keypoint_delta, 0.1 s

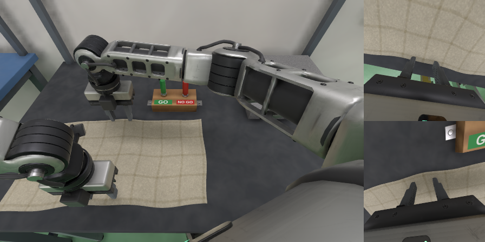R -186 414 342, 0 100 0, 100 0 2, 42. L -183 412 115, 0 100 0, 100 0 3, 44. Base. Head -24 52. Camera 452, 0 79 62, 100 0 0

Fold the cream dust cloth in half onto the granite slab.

R500516501 L500517502500500500500500500 B500500500 E500499
